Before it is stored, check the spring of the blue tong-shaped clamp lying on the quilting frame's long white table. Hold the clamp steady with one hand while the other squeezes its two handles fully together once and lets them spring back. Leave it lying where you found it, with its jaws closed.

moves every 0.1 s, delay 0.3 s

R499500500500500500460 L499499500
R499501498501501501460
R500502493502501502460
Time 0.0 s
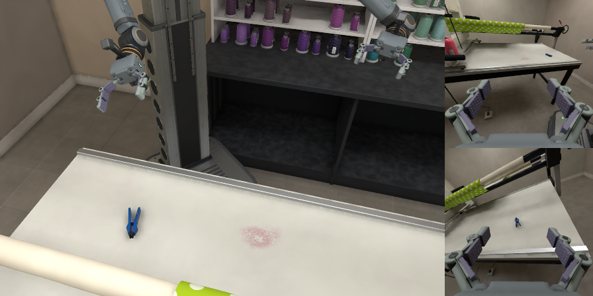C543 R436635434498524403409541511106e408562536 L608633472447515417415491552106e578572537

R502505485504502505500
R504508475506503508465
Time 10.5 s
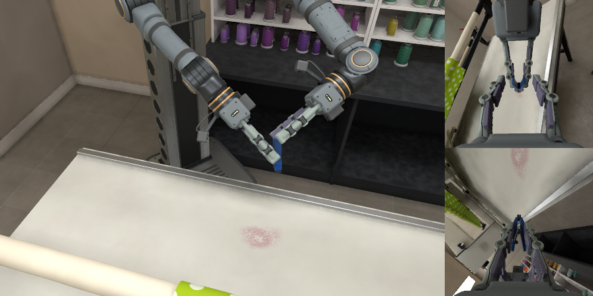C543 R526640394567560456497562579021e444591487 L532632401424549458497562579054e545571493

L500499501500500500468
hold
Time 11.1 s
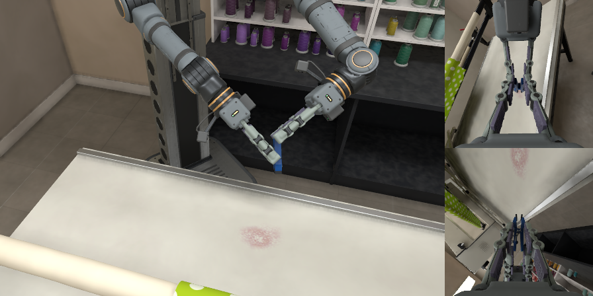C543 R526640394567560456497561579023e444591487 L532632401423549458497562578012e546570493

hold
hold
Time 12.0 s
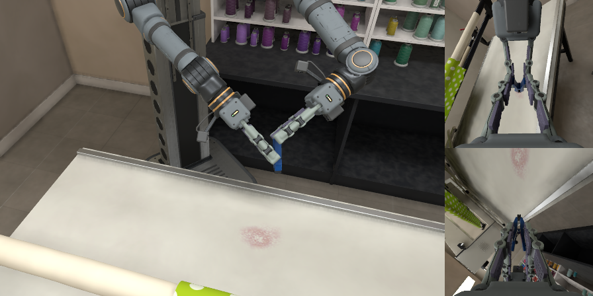C543 R526640394567560456497562579020e444591487 L532632401423549458497562578035e545571493

hold
hold
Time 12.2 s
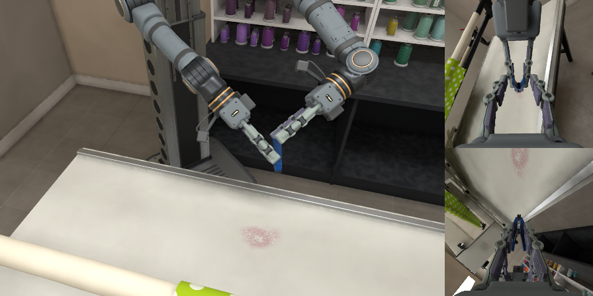C543 R526640394567560455497562579020e444591487 L532632401423549458497562578054e545571493

hold
L502496503
R499499501 L506494505
R496499500498500502500 L514490510
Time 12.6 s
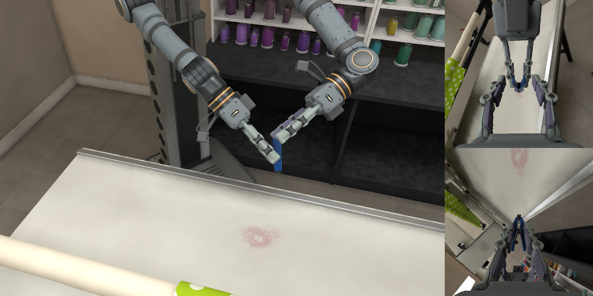C543 R526640394567560456497562579020e444591487 L532632401423549458497562578054e545571493

R491499499497499505500 L520485514
R482500497494498510500 L527481518
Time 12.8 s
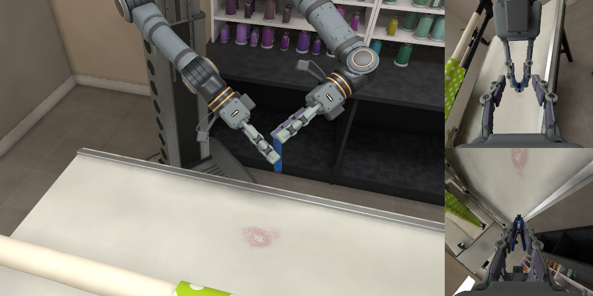C543 R526640394567560456497562579020e444591487 L533631402423549458497562578054e545571494

R475501495492498514500 L531478519
R469503494490497517500 L530479518
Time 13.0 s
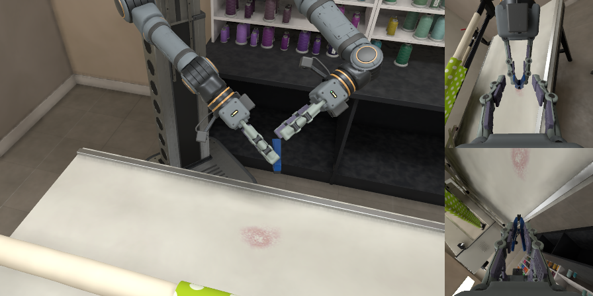C543 R525640394565561455495563578020e443591487 L537629404424549458497562578054e546573496

R467502492489496519500 L527481516
R466503492489495520500 L520486513
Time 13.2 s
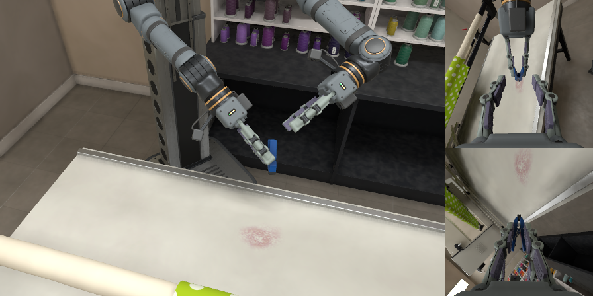C543 R519641393559565452487566574020e442591487 L544624408424549458497562578054e548575500

R466502491489495520500 L513490509
R465502491489495520500
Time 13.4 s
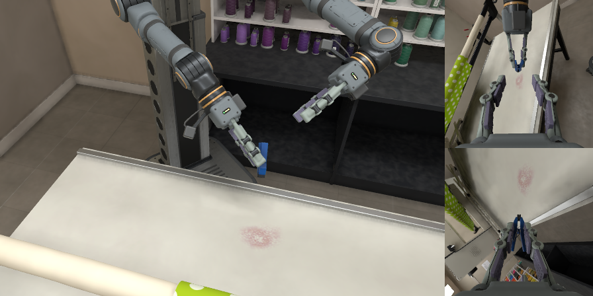C543 R513641391553568449476569568020e440591488 L549621410424549458497562578054e550576502

R465503492489495520500
R465503492489494520500
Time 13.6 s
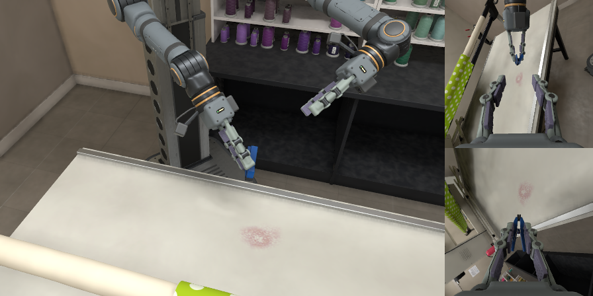C543 R509642390548570447468570564020e438591488 L551620411424549458497562578054e552576503

R465504492489493520500
R465504492490493520500 L500499501
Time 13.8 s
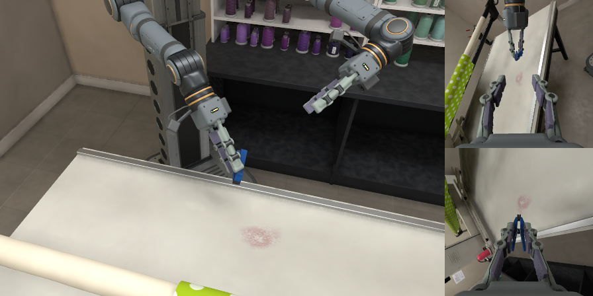C543 R502642388541572444457569558020e435591488 L551619412423549458497562578054e552576503

R466504492490492520500
R467504492490492520500
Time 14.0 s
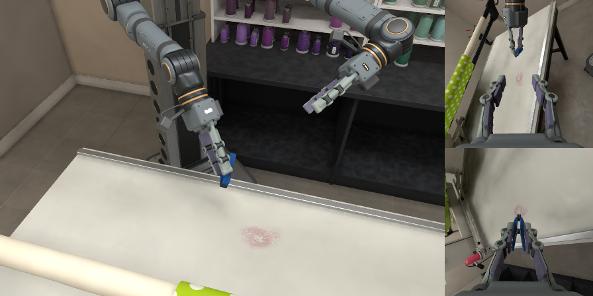C543 R496643387534573441446567551020e433591489 L551619412423549458497562578054e552576503

R467504492490491519500
R466505493491491519500
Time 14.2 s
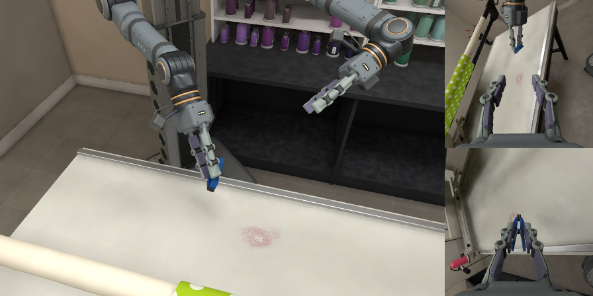C543 R490644385528573438436562545020e430591488 L551619412423549458497562578054e552576503

R466506493491491519500
R467507493491491520500
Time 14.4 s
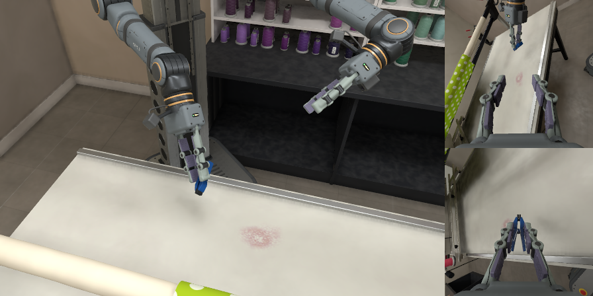C543 R484645384523572435426556537020e427591488 L551619412423549458497562578054e552576503

R468508493492490520500
R469509493492489519500
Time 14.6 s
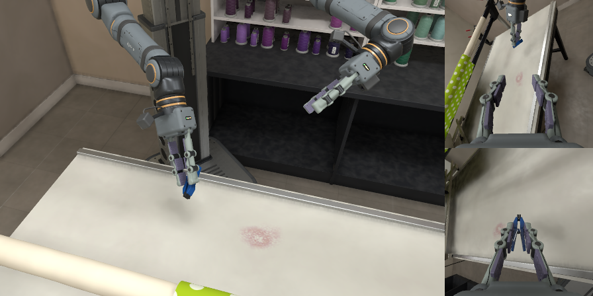C543 R478646382518571432418549529020e423590488 L551619412423549458497562578054e552576503

R469510493493489519500
R468513493493489519500
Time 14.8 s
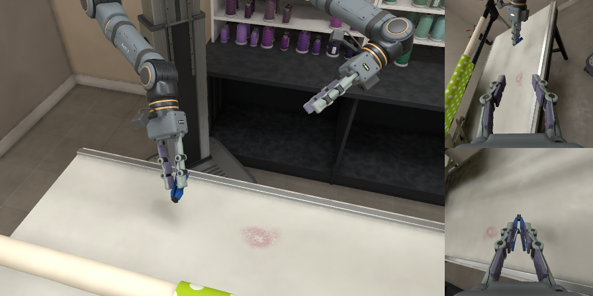C543 R472648381513569429411539521020e420590487 L551619412423549458497562578054e552576503

R468516493493489519500
R466524493494489519500
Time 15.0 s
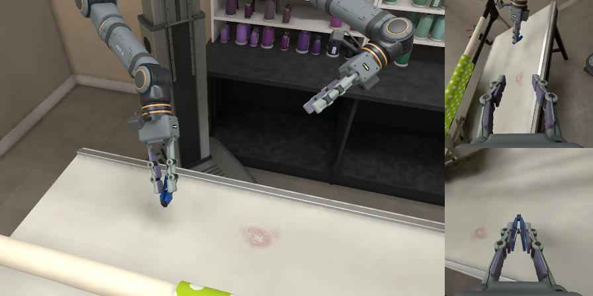C543 R466650379511568427405529513020e417589487 L551619412423549458497562578054e552576503

R465532493495490517500
R471537494496492512500
